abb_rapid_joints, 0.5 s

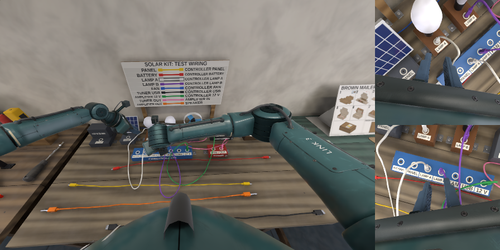R joints 80 4 -99 94 47 -73 71, 469 103 126, 50 18 -85, 45 -89 8, 25. L joints 78 52 -92 84 94 -47 -25, 583 234 122, 35 -39 -85, -79 -61 -5, 25. Torso joints 434. Base. Camera 113 -4 569, 75 -3 -66, -5 -100 0
T_ROB_R: MoveAbsJ [80.1,3.8,-99.1,94.2,47.2,-73.4,71.1], vmax, fine, tool0;
T_ROB_R: g_MoveTo 24.9;
T_ROB_L: MoveAbsJ [78.0,51.6,-92.4,84.0,94.2,-47.0,-25.4], vmax, fine, tool0;
T_ROB_L: g_MoveTo 24.9;
Set_torso [433.7];
Set_base [0.0,0.0,0.0];

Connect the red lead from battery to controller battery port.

T_ROB_R: MoveAbsJ [87.6,9.9,-98.6,99.9,67.6,-81.8,51.1], vmax, fine, tool0;
T_ROB_L: MoveAbsJ [88.4,54.0,-98.4,91.2,88.1,-65.0,-23.8], vmax, fine, tool0;
Set_torso [432.7];
Set_base [-0.1,-0.1,0.0];
